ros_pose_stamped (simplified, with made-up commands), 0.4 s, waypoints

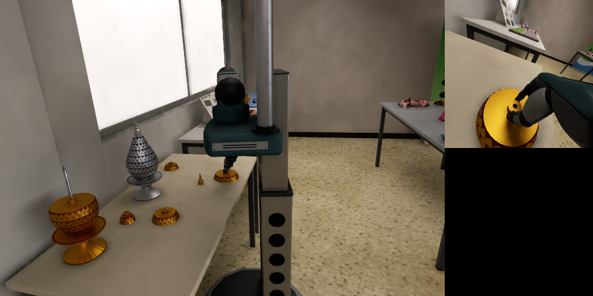R 133 -438 44, 34 -15 -93, -35 -94 3, 14, tips 16 26 124, 16 65 126, 6 44 69. Base. Camera -9 1052 677, 10 -94 -31, -99 -8 -6
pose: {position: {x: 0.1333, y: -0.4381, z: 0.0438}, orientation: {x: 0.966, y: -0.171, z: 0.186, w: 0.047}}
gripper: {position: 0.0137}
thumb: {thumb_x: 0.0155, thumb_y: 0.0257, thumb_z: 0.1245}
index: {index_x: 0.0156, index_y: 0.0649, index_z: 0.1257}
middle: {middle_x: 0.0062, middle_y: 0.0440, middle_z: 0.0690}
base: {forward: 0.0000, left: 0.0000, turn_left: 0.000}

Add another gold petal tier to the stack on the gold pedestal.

pose: {position: {x: 0.1417, y: -0.4264, z: 0.0747}, orientation: {x: 0.969, y: -0.159, z: 0.187, w: 0.044}}
gripper: {position: 0.0000}
thumb: {thumb_x: 0.0157, thumb_y: 0.0345, thumb_z: 0.1229}
index: {index_x: 0.0161, index_y: 0.0558, index_z: 0.1238}
middle: {middle_x: 0.0062, middle_y: 0.0441, middle_z: 0.0642}
